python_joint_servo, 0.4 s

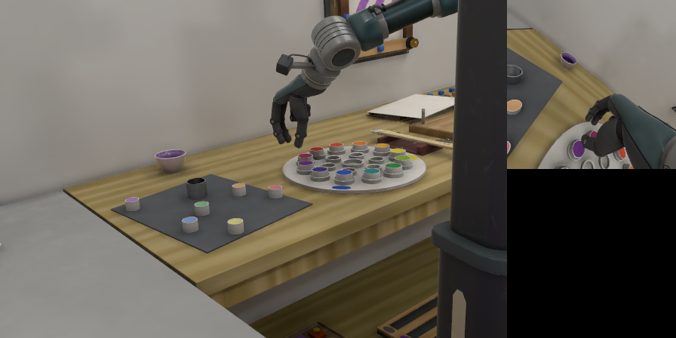R joints 46 40 -90 101 8 -54 77, 494 -60 76, 5 2 -100, 98 21 6, 25, tips 15 27 125, 24 67 125, 6 67 125, -10 41 66, -21 39 60. Torso joints 871. Base. Camera -471 439 372, 87 -37 -31, -41 -91 -7
arm.servo_j([0.811, 0.697, -1.568, 1.765, 0.148, -0.935, 1.338])
arm.gripper.move(0.025)
arm.move_thumb(0.015, 0.027, 0.125)
arm.move_index(0.024, 0.067, 0.125)
arm.move_middle(0.006, 0.067, 0.125)
arm.move_ring(-0.010, 0.041, 0.066)
arm.move_little(-0.021, 0.039, 0.060)
torso.move(0.871)
base.move(0.000, 0.000, 0.000)

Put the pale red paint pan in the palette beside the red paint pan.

arm.servo_j([0.730, 0.582, -1.614, 1.875, 0.047, -1.137, 1.401])
arm.gripper.move(0.027)
arm.move_thumb(0.015, 0.026, 0.125)
arm.move_index(0.024, 0.068, 0.125)
arm.move_middle(0.006, 0.068, 0.125)
arm.move_ring(-0.010, 0.040, 0.065)
torso.move(0.872)
